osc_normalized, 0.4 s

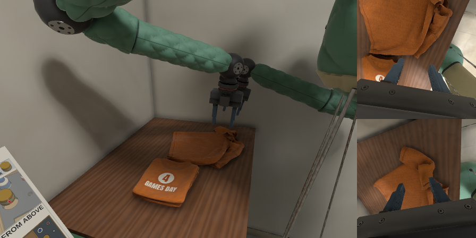R 604 -249 143, 21 11 -97, -85 -47 -24, 55. L 489 -38 181, 8 4 -100, -87 -49 -9, 55. Base. Camera 26 563 501, 71 -59 -38, -65 -76 -4

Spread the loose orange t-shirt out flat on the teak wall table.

[0.017, -0.001, -0.075, -0.025, 0.049, -0.007, 0.05, -0.026, -0.079, -0.125, -0.011, 0.020, -0.073, 0.06, 0.000, 0.000, 0.000]
